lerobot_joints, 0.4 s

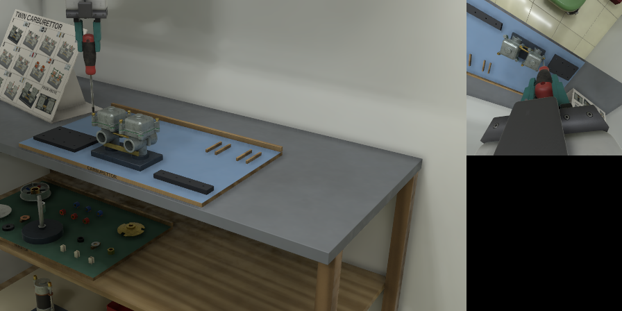R joints -78 81 86 137 -86 -99 84, 591 63 306, 0 0 -100, -62 78 0, 31. Torso joints 595. Base. Camera -581 -1080 705, 78 48 -39, 53 -85 2
{"j1.pos": -78.4, "j2.pos": 80.9, "j3.pos": 86.1, "j4.pos": 136.6, "j5.pos": -86.5, "j6.pos": -99.5, "j7.pos": 83.9, "grip.pos": 33, "t1.pos": 594.7, "forward.pos": 0.0, "left.pos": 0.0, "turn_left.pos": 0.0}

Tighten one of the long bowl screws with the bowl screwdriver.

{"j1.pos": -78.1, "j2.pos": 81.3, "j3.pos": 86.1, "j4.pos": 136.4, "j5.pos": -86.9, "j6.pos": -99.0, "j7.pos": 29.6, "grip.pos": 23, "t1.pos": 593.9, "forward.pos": 0.0, "left.pos": -0.2, "turn_left.pos": 0.0}
